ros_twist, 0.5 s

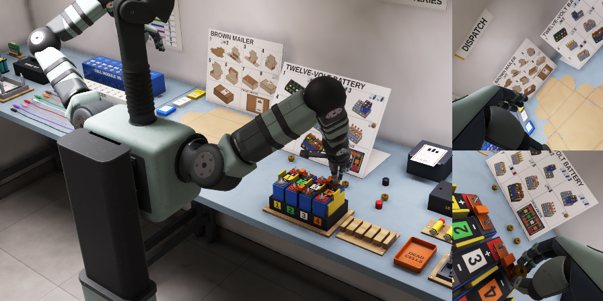R 493 -293 127, 0 1 -100, 96 28 1, 14, tips 13 27 104, 21 53 105, 6 53 105, -9 36 47. L 434 359 401, 0 0 -100, -100 0 0, 81, tips 13 10 103, 18 -89 104, 3 -89 105, -11 -90 102. Base. Camera -822 -1018 1087, 66 57 -50, 63 -78 -6

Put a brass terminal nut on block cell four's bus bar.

right_twist: {linear: {x: -0.001, y: 0.004, z: 0.000}, angular: {x: 0.00, y: 0.00, z: -1.72}}
right_gripper: {position: 0.000}
right_thumb: {thumb_x: 0.000, thumb_y: 0.000, thumb_z: 0.000}
right_index: {index_x: 0.000, index_y: 0.000, index_z: 0.000}
right_middle: {middle_x: 0.000, middle_y: 0.000, middle_z: 0.000}
right_ring: {ring_x: 0.000, ring_y: 0.000, ring_z: 0.000}
left_twist: {linear: {x: 0.001, y: 0.002, z: -0.001}, angular: {x: 0.00, y: 0.00, z: 0.00}}
left_gripper: {position: 0.081}
left_thumb: {thumb_x: 0.000, thumb_y: 0.000, thumb_z: 0.000}
left_index: {index_x: 0.000, index_y: 0.000, index_z: 0.000}
left_middle: {middle_x: 0.000, middle_y: 0.000, middle_z: 0.000}
left_ring: {ring_x: 0.000, ring_y: 0.000, ring_z: 0.000}
cmd_vel: {linear: {x: 0.000, y: 0.000}, angular: {z: 0.000}}
